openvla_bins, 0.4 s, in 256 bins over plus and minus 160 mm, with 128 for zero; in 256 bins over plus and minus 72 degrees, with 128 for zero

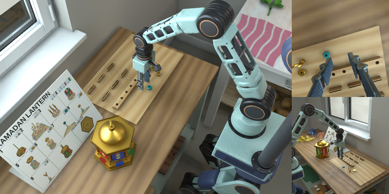R -9 -69 1437, -1 59 81, -51 69 -51, 44. Base. Camera 1242, 1 -59 -81

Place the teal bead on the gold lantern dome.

146 125 178 128 128 128 82 128 128 128
